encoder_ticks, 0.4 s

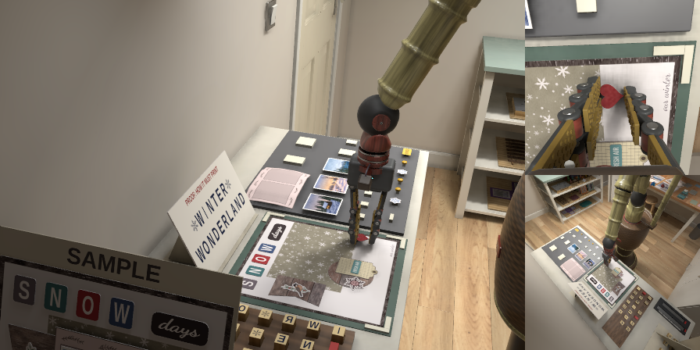R joints -15 15 42 97 -1 26 106, 499 126 31, -1 -1 -100, -100 0 1, 26. Torso joints 231. Base. Camera 415 1258 729, 24 -86 -45, -96 -29 4
1876,2215,2529,3155,2039,2346,3253,26,231,0,0,2048

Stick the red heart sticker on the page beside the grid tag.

1876,2221,2534,3152,2048,2333,3245,41,231,0,0,2048
